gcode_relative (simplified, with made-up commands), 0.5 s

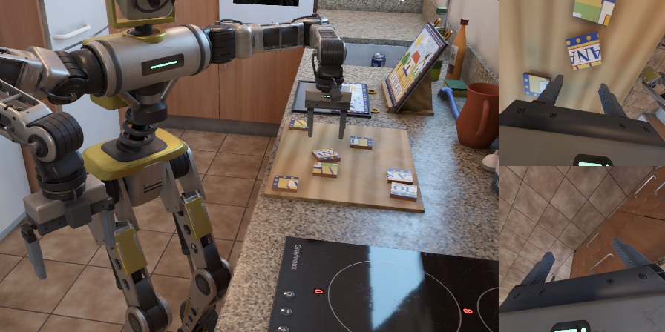R 410 -396 72, 0 0 -100, 0 100 0, 110. L 361 314 57, 1 2 -100, -82 -58 -2, 67. Base. Camera 1072 -652 584, -63 62 -47, 69 72 1

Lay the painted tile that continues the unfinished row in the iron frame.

T2 G91 G1 X69.8 Y-86.4 Z-10.5 A-0.6 B0.8 C-0.6 S67.0
